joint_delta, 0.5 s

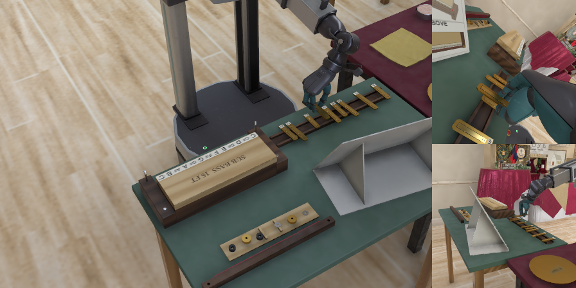R joints -7 74 127 -37 -82 105, 643 -43 80, 0 0 -100, -1 -100 0, 13, tips 15 33 122, 24 62 123, 6 62 123, -8 28 67, -17 30 58. Torso joints 696. Base. Camera 1743 -938 1334, -64 30 -71, 48 87 -7

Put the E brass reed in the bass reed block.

R601529458488537398487t501515495i499493498m500492497r500501497l500501499 B500500500
